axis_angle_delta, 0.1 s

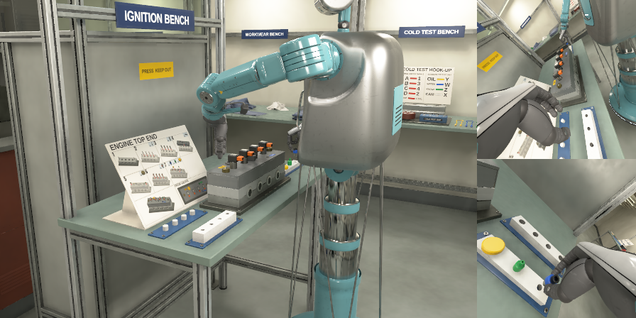R 359 -459 85, 0 0 -100, 100 0 0, 10, tips 15 28 124, 15 61 125, 6 44 67. L 270 397 265, 0 0 -100, -50 87 0, 32, tips 16 -23 124, 24 -70 125, 6 -70 125. Base. Camera -383 1492 572, 46 -85 -25, -88 -47 0

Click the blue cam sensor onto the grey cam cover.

right position: 0.8 1.6 4.4; rotation: 0.06 0.99 -0.14 2.1; gripper: 0.0; thumb: 0.0 0.6 -0.1; index: 0.1 -0.5 -0.1; middle: 0.0 0.0 0.0
left position: 0.0 0.0 0.0; gripper: 3.2; thumb: 0.0 0.0 0.0; index: 0.0 0.0 0.0; middle: 0.0 -0.1 0.0
